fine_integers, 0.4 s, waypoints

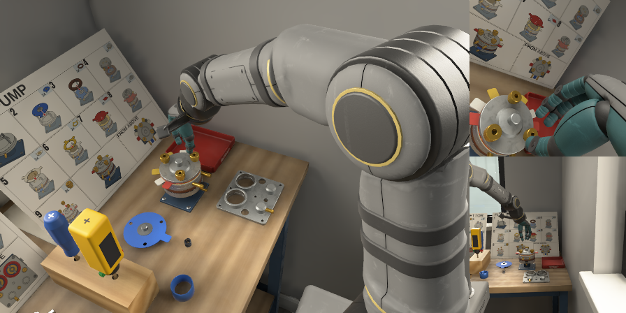R 469 -227 170, 0 0 -100, 82 -57 0, 22, tips 13 22 104, 20 57 105, 5 56 105. Base. Camera 143 204 638, 33 -64 -69, -90 -43 -3
46853,-22678,17024,-27804,-14554,-11,2150,1259,2224,10441,2015,5651,10525,526,5618,10526,0,0,0

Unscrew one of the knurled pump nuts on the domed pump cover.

47056,-22130,16223,-30572,-7179,34,2141,1276,2237,10456,1966,5709,10519,524,5635,10533,2,0,0
